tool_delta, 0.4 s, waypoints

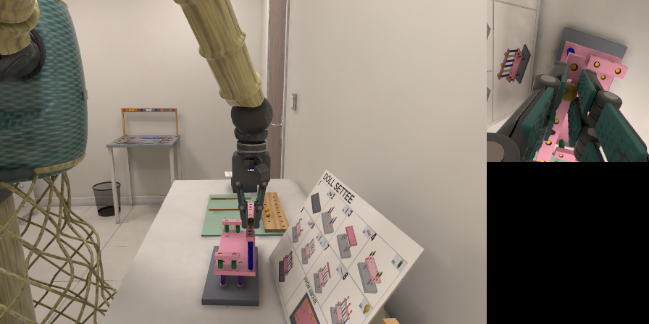R 18 296 661, 0 100 0, -100 0 3, 13. Base. Camera 493, 0 25 97, 100 0 0

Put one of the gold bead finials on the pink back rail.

R500501504500500500487 B500500500
